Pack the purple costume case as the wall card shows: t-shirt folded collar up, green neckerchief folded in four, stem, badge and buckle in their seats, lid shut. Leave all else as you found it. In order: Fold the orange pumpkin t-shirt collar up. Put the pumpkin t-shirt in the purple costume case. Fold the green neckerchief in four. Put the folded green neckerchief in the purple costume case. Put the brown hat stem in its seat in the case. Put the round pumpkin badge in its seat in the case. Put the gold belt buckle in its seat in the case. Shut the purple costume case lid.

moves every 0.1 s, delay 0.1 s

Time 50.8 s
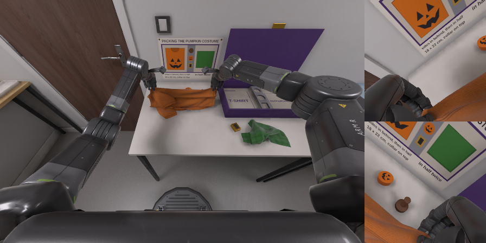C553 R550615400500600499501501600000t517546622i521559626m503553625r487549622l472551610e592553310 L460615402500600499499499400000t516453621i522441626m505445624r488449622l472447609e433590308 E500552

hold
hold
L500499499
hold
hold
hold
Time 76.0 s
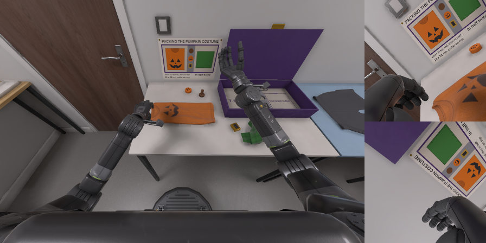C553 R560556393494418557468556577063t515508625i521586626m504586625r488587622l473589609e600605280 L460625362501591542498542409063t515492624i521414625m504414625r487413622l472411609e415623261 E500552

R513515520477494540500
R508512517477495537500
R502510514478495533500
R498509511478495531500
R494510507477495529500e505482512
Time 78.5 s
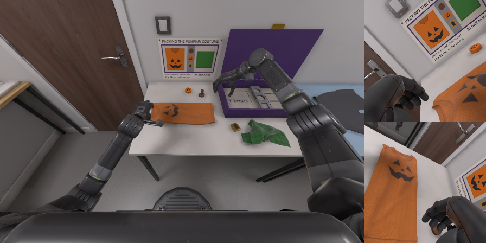C553 R559608385500600498411501546063t515508625i521586626m504586625r488587622l473589609e599572303 L460625362501591542498542409063t515492624i521414625m504414625r487413622l472411609e415623261 E500552

R499495494494501504500
hold
hold
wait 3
R499498498
hold
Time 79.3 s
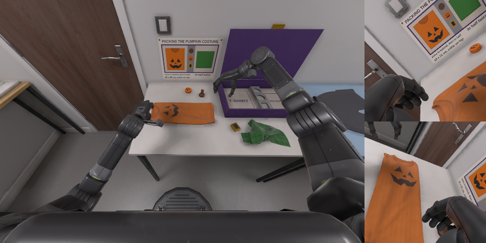C553 R559608383496600493411500546063t515508625i521586626m504586625r488587622l473589609e599571304 L460625362501591542498542409063t515492624i521414625m504414625r487413622l472411609e415623261 E500552

hold
hold
B500499502
B500495508
B500487519
B500479530
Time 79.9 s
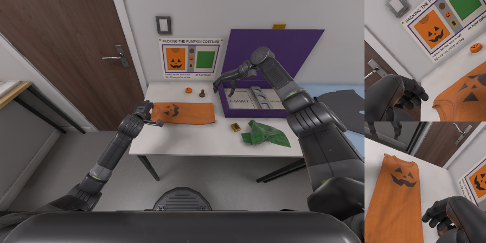C553 R559607383496600493411500546063t515508625i521586626m504586625r488587622l473589609e600571305 L460625362501591542498542409063t515492624i521414625m504414625r487413622l472411609e417623260 E500552

B500472541
B500466550
B501460560
B501455568
B501452572
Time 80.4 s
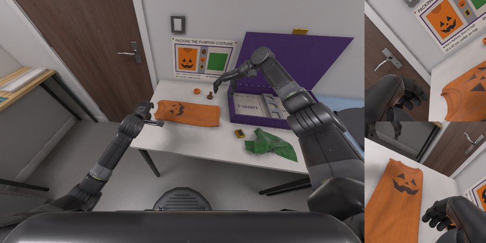C553 R559607383496600493411500546063t515508625i521586626m504586625r488587622l473589609e600571307 L460625362501591542498542409063t515492624i521414625m504414625r487413622l472411609e417623259 E500552

B502448576
B503446579
B502446581
B502447580
B502449576
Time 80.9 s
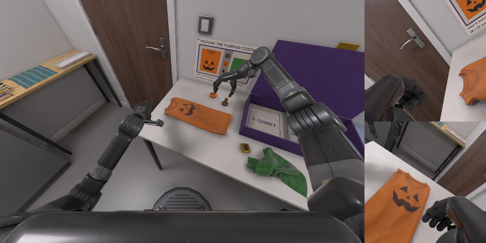C553 R559607383496600493411500546063t515508625i521586626m504586625r488587622l473589609e599571307 L460625362501591542498542409063t515492624i521414625m504414625r487413622l472411609e417623258 E500552

B502451572
B501454568
B501460561
B501466551
B500472541
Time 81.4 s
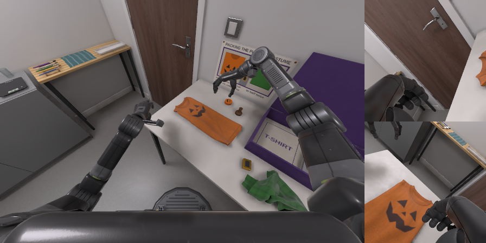C553 R558608383496600493411500546063t515508625i521586626m504586625r488587622l473589609e598571306 L460625362501591542498542409063t515492624i521414625m504414625r487413622l472411609e415623260 E500552

B500479531
L498499499 B500487521
B500494509
hold
hold
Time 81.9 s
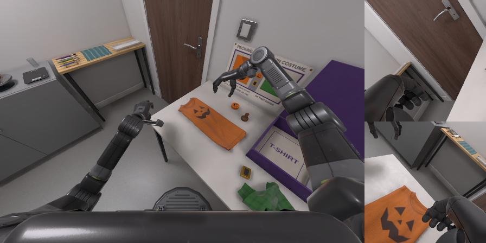C553 R558607383496600493411500546063t515508625i521586626m504586625r488587622l473589609e598571304 L459625362501591542498542409063t515492624i521414625m504414625r487413622l472411609e414623261 E500552

hold
hold
L508499499499499500500
L515499499498499499500
R500500498 L524499498497498499500
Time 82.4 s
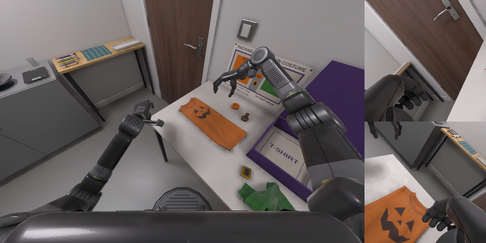C553 R559607383496600493411500546063t515508625i521586626m504586625r488587622l473589609e599571304 L462625362501591541498541409063t515492624i521414625m504414625r487413622l472411609e418623262 E500552

R500501498 L529499498497497499500
R500502498 L535499498496496499500
R500503498 L538499498495496498500e528500519
R500505498 L539499498495497498500e518494525
R500506498 L536500498495497498500e511489529
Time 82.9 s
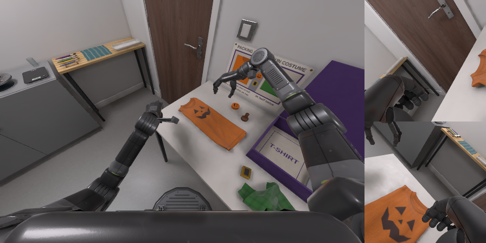C553 R559609382496600493411500546063t515508625i521586626m504586625r488587622l473589609e599572303 L478625361501594535504535406063t515492624i521414625m504414625r487413622l472411609e431624270 E500552

R500507498 L535500498495496498500e511488530
R500508498 L534500498495496498500e512486530
R500510498 L534501499495496498500e516487527
R500510498 L532501499495497498500e523490520
R499512497 L532501498495497498500
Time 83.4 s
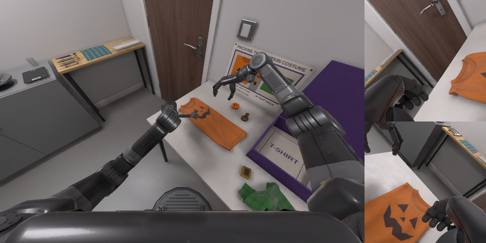C553 R559614382496600493411500546063t515508625i521586626m504586625r488587622l473589609e599574302 L495626360501596527512527404063t515492624i521414625m504414625r487413622l472411609e438618282 E500552

R499512498 L530501498495497498500
R499513498 L530501499495496498500
R499513499 L528502499495496499500e526490513
R499514498 L527503499495496499500e520487516
R499514499 L526503499495497498500e516485518
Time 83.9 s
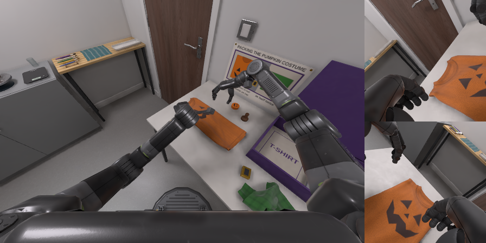C553 R559621382496600493411500546063t515508625i521586626m504586625r488587622l473589609e598577301 L510628359502598519518518403063t515492624i521414625m504414625r487413622l472411609e452615288 E500552

R499515499 L526503499495497498500e517484516
R499515499 L525503499495496498500e517483516
R499516498 L524504500495496498500e517483514
R499518498 L523507500495496497500e516485513
R499521499 L522513499496497497500e513485512
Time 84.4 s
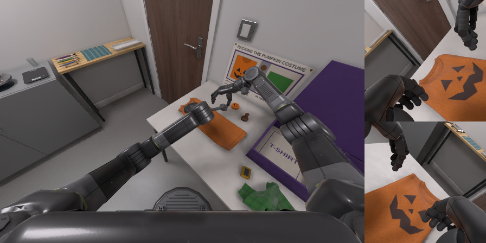C553 R559629381496600493411500546063t515508625i521586626m504586625r488587622l473589609e597581301 L523631359504599510525509404063t515492624i521414625m504414625r487413622l472411609e460607295 E500552

R499524499 L520519499496497497500e511486511
R499525499 L517523500496497498500e510487509
R499524499500500500500 L514524500496497498500e511490506
R499521499 L512521499497497498500e509491505
R499515499 L508515499e506491505
